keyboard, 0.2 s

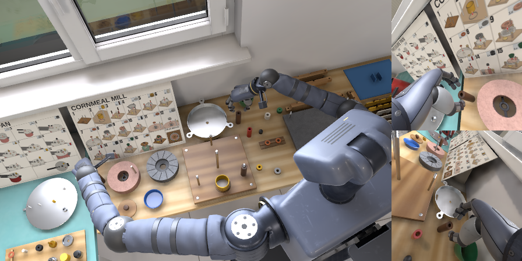R 76 1192 744, 0 100 0, -99 0 12, 36, tips 15 21 124, 24 72 125, 6 72 125, -10 41 66, -21 39 59. L -520 1207 481, 0 100 0, 68 0 -73, 36, tips 15 -22 124, 24 -72 125, 6 -72 125, -10 -40 66, -21 -39 59. Base. Camera 1307, -8 88 48, 100 9 0

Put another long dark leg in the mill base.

R> x1 L> f24 x1
